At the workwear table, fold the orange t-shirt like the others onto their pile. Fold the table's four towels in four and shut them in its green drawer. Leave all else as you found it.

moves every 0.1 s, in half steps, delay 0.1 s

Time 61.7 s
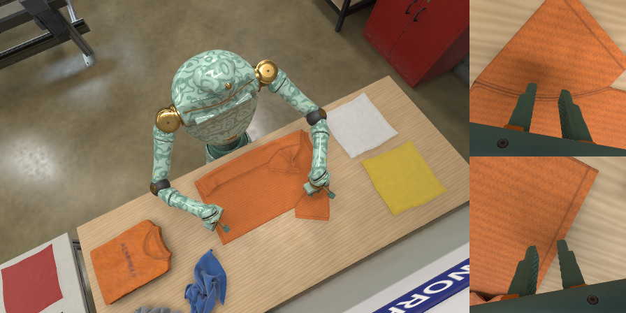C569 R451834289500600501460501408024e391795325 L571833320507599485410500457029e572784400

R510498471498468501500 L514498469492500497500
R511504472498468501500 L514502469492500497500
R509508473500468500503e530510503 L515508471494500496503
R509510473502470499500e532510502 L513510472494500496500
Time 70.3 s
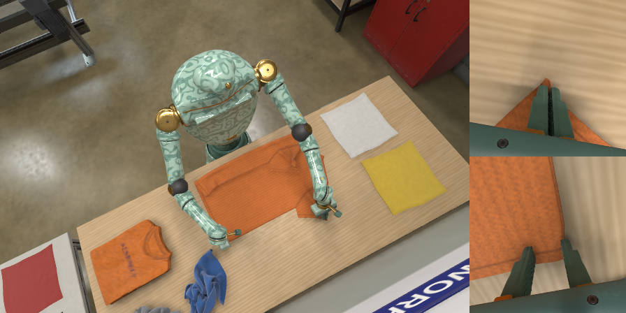C569 R458849270500600500544500410033e410797324 L583848294518591464410500456003e554782382

hold
hold
R500500500500500500494
hold
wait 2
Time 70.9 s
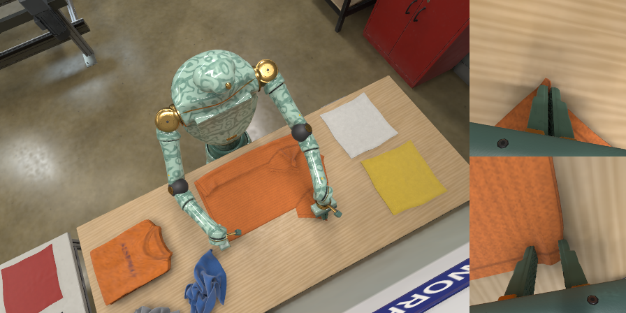C569 R458849270500600500544500410028e410797324 L583848294518591463410500456003e554782382

R500502500500500500495
hold
hold
hold
R500502500500500500495
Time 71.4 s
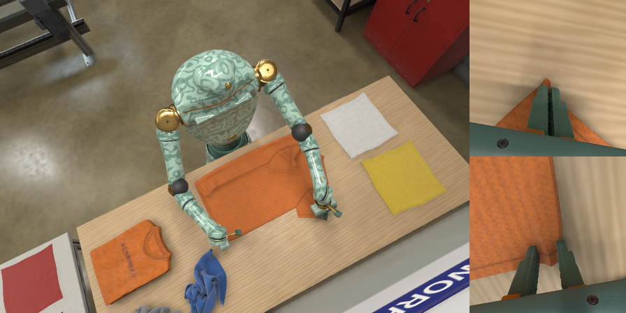C569 R458849270500600500544500410023e410797324 L583848294518591463410500456003e554782382

hold
hold
hold
R499502503500500500495
hold
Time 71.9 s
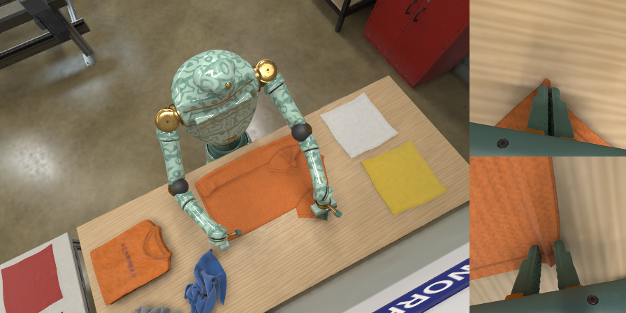C569 R458849270500600500544500410013e410797324 L583848294518591463410500456003e554782382

R500502500
hold
R500500500500500500496
hold
hold
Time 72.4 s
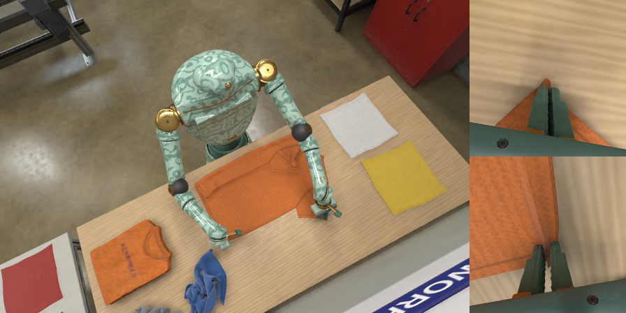C569 R458849270500600500544500410008e410797324 L583848294518591464410500456003e554782382

hold
R500502500500500500497
hold
R500502500499500498503
hold
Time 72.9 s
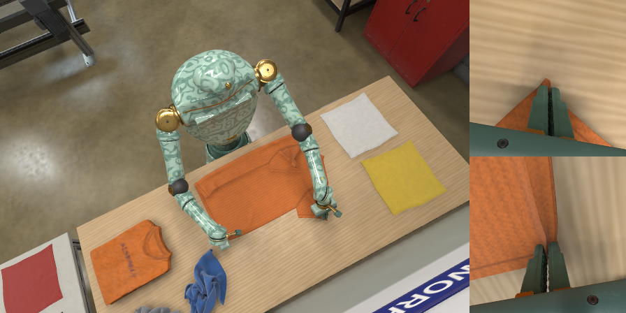C569 R458849270500600500544500410005e410797324 L583848294518591463410500456003e554782382

R498502501500500500495
hold
hold
hold
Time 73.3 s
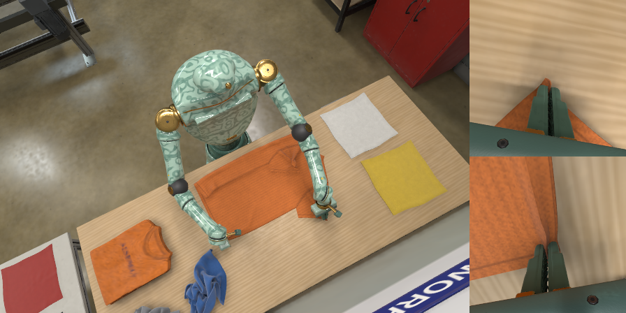C569 R458849270500600500544500410004e410797324 L583848294518591463410500456003e554782382

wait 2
R499494503497500499500 L497488508498500501500
R497488504495500498500 L494474514496500500500
R498484505492500497500 L493466517495502498500
R498484505492500497500 L491464518494502496500
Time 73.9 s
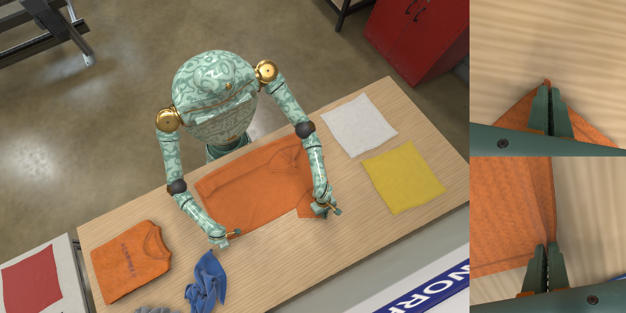C569 R458847271501600497544496410004e407798325 L582844296518590461410500457003e561785389

R497484504494500496500 L491464518495500498500
R497484504494500496500 L493464517495500498500
R498486505492500497500 L492464520495500498500
R498488505491500495500 L489462523494500496500
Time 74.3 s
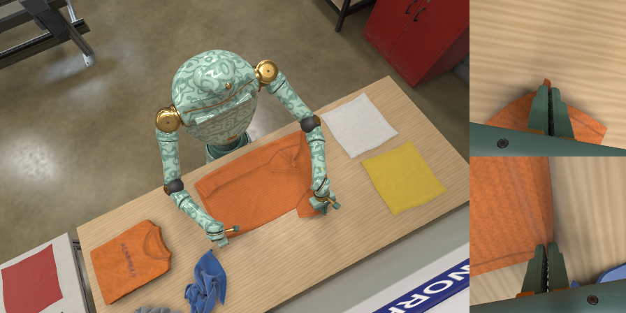C569 R457844272504600491544490410004e403799326 L580836300520588457410500457003e567787396

R498490505493500495500 L487462524494500496500e529496533
R496490506494500496500 L487462524494500496500
R496490506494500496500 L487462524494500496500
R498488505492500497500 L488462526492500497500
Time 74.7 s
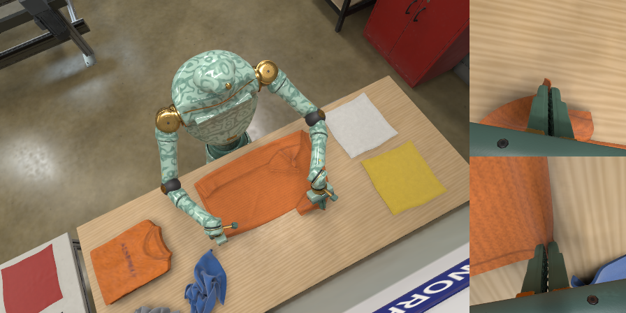C569 R457842273507599486543484411004e399800327 L577827305523585452410500457003e573786403

R498488505492500497500 L488462526492500497500
R496490506493500495500 L489464523495500498500
R496490506493500495500 L488470526495500498500
R498492505491500495500 L485474529495500498500
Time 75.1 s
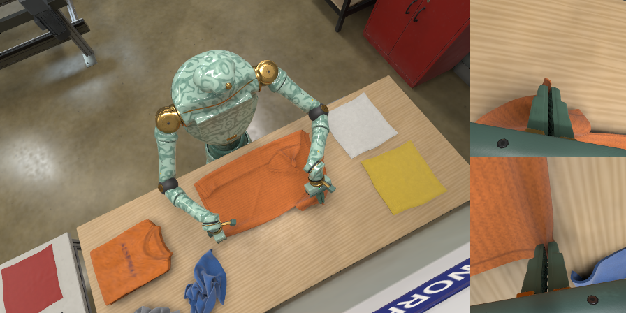C569 R456839274510598480543478412004e395801328 L575820310525582448410500457003e577786409

R498494505492500497500e490512511 L486476531494500496500
R497492504492500497500 L485476529494500496500
R498494505491500495500 L485476529495500498500
R497492504491500495500 L485478529495500498500
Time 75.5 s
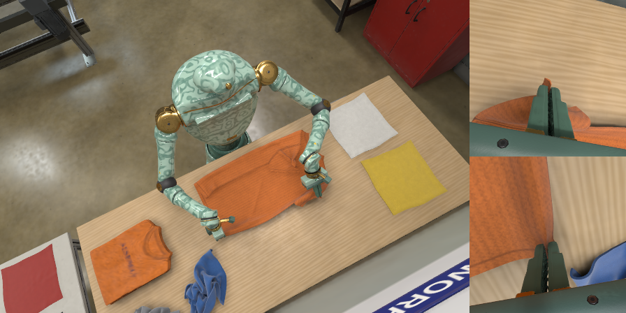C569 R456838275512596474542471414004e393803331 L572815316527578444410500457003e580785415

R498492505491500495500 L486478531496500497500
R498492505491500495500 L486476531496500497500
R497494504491500495500 L485476529494500496500
R497494504492500497500 L484478528
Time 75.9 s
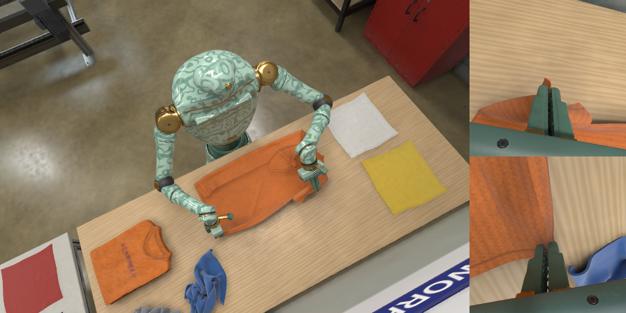C569 R455837276516594468541465416004e389804332 L569810323528575441410500457003e582784420

R497496504495500498500 L491486518497500499500
hold
R500500500
hold
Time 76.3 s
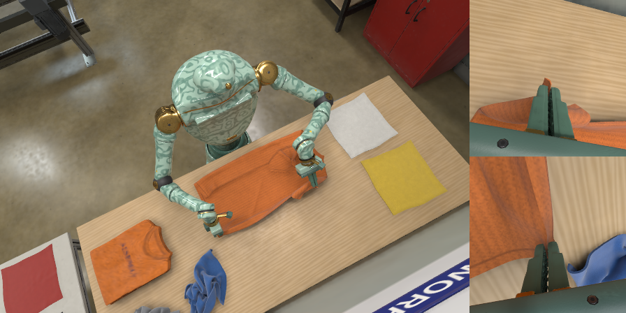C569 R455836276516593466540463417004e388804333 L568808325528575440410500457003e583784422

hold
B492500500
B477500500
B463500501
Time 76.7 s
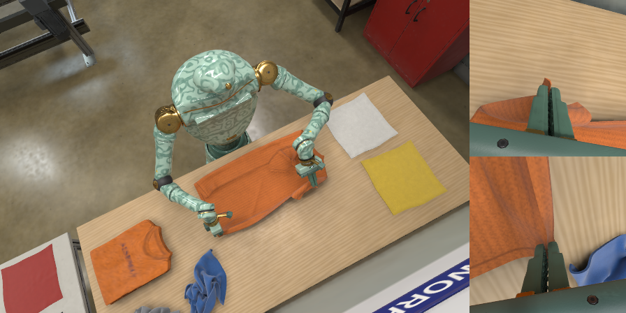C569 R454837279516593467541463416004e386804337 L566809328528575440410500457003e581784425

R495492509497500499500 B456501501
B458501500
B467500500
B483500501
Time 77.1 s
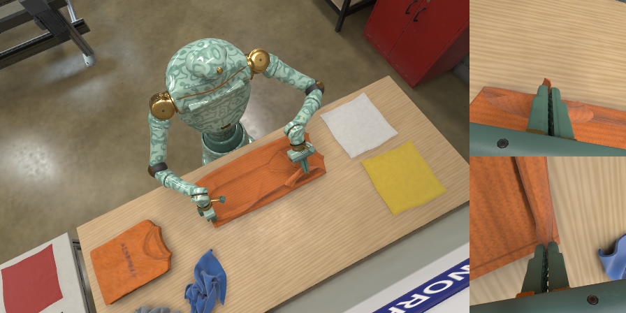C569 R446836296516593466541462417004e379805352 L558808345529574440410500457003e574784441

hold
L505504496
hold
R499496503
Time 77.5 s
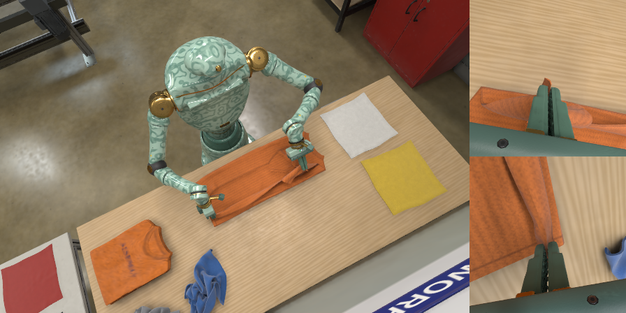C569 R446836296516593466541463417004e378805353 L558808346529575440410500457003e573784443

hold
hold
hold
hold
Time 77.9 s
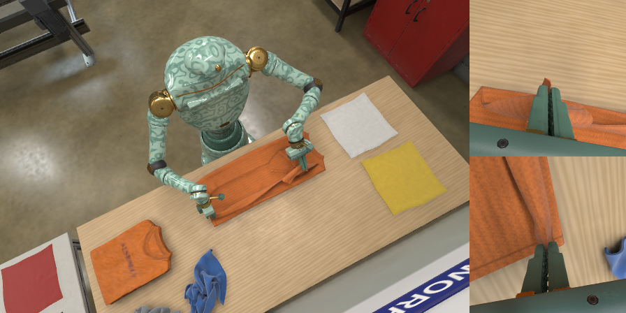C569 R446836297516593466541463417004e379804353 L558808346529575440410500457003e573784443

hold
hold
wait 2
R499500503495500498500 L492504515496500497500
R497502504491500495500 L484510528494500496500
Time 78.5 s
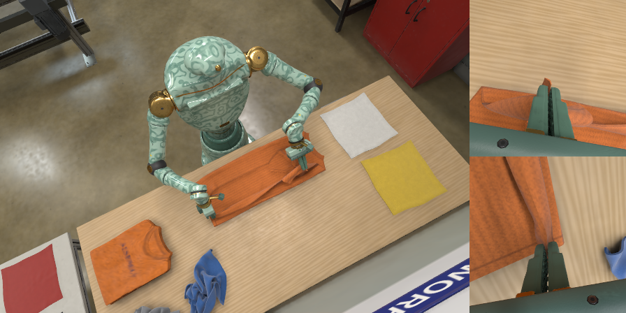C569 R446836297516593466541462417004e378805354 L558808346529574440410500457003e573784444

R495504504488500494500 L483512533491500495500
R495504504488500493500 L483514533491500495500
R495504504488500493500 L483514533491500495500
R495502504488500494500 L483514533491500495500
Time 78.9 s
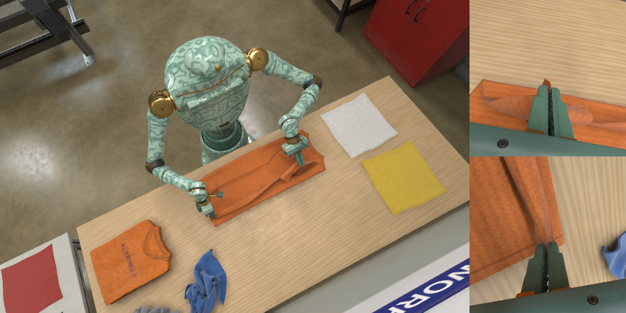C569 R445837297520589458539454420004e374807357 L554811353531569435410500457003e574787451

R497502504488500494500 L483514533491500495500
R498504505488500494500 L483514533492500497500
R498504505488500494500 L483516530492500497500
R498504505488500494500 L486520527493500495500
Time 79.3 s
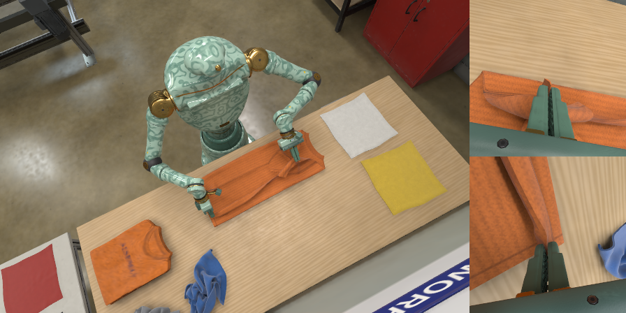C569 R445838298524584451537446425004e370808361 L551815360533564431410500457003e573789458

R497506504488500494500 L488522526494500496500
R497504504488500494500 L488522526494500496500
R497504504488500494500 L486522527492500497500
R498504505488500494500 L486522527492500497500
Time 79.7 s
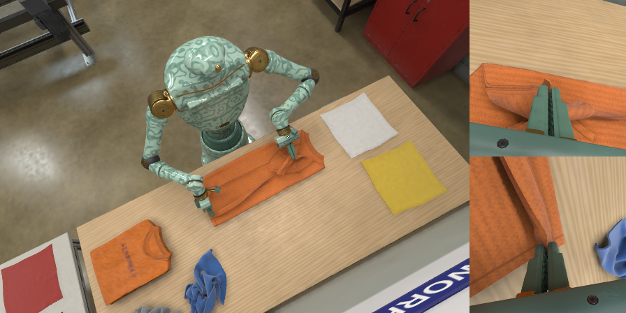C569 R444839299527579444534438429004e366809364 L548820366535559428410500457003e572792464

R500504504488500494500 L486522527494500496500
R498504505489500496500 L488524526494500496500
R498504505491500495500 L488528526492500497500e493506523
R498504505493500495500 L489532523491500495500e494506520
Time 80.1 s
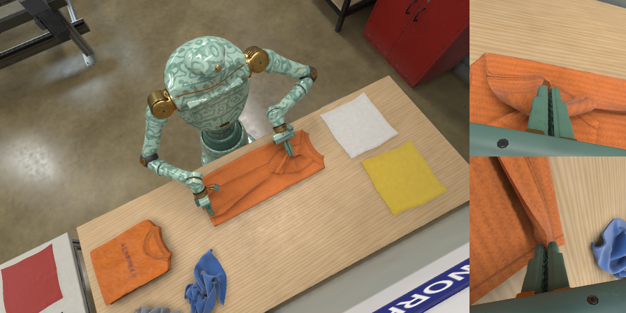C569 R444841300529573438532432434004e364810368 L545825371536555425410500457003e571793470

R497504504494500496500 L488532521494500496500
R495506504492500497500 L489534523494500496500
R496506506492500497500 L489534523492500497500
R498504505492500497500 L491532522494500496500
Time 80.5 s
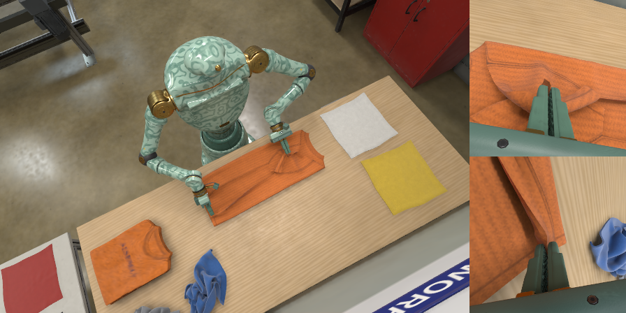C569 R443842301531569435530428438003e362811370 L543832376538549422410500457003e569796474

R499502503 L493518512
L497506504
hold
hold
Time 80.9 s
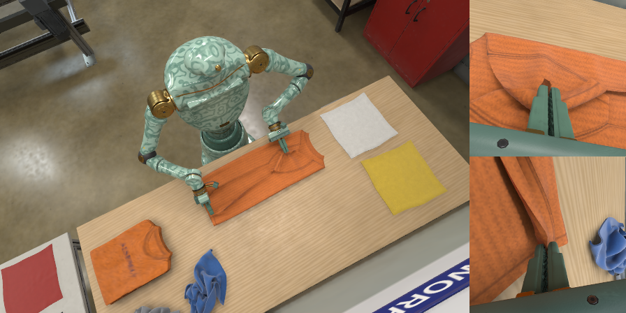C569 R443842301532567433529426440003e361811371 L542836378538547421410500457003e568797475

hold
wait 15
R499502503 L498506505
R498506505 L497512508
R498506505 L495514509
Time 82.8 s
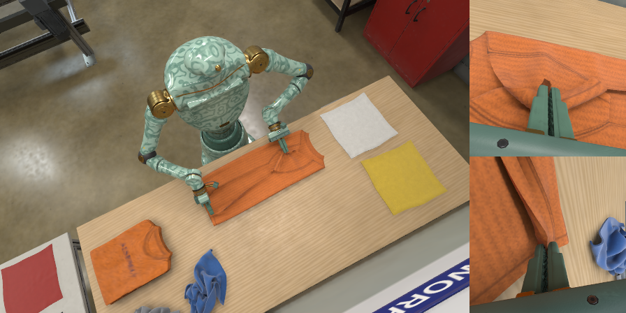C569 R443843302532567433529426440003e361812372 L542837379539547421410500457003e568797476

R497504504500500500510 L495512509498500501510
R499502503500500500504 L496508506498500501509
R498498501499500498497 L499502503500500500512
R500496500
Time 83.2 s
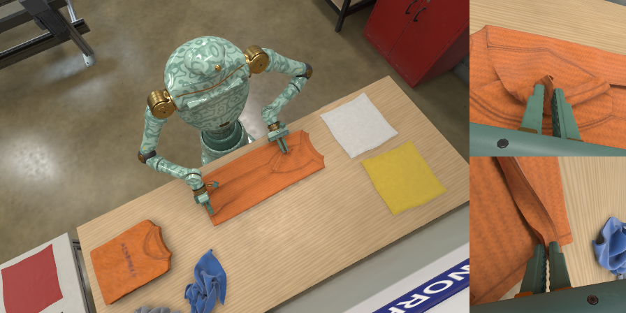C569 R443844302532567433529426440011e361812372 L541839380538547420410500457023e567798477

R500496500500500500505 L500498500500500500512
R501496502
R499494503503500501500 L499498503503500501500
R492482515511500504500 L495492513512498506500
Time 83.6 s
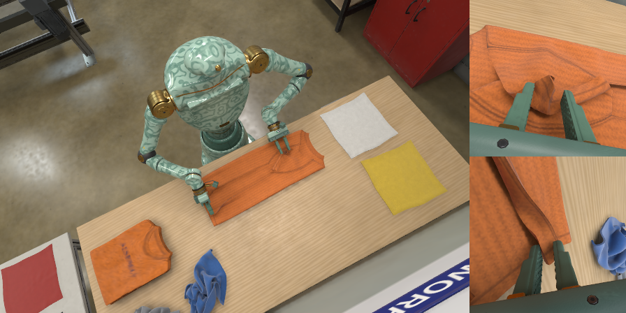C569 R443843302532567433529426439016e361811372 L541839380538548421410500457035e567797477

R488470526520500508500 L490482520523498511500
R492464515524500513500 L494466512528500513500
R497466499527500514500 L504450494531500514500e523474465
R503468492527500514500 L508444485532500516500e524472448
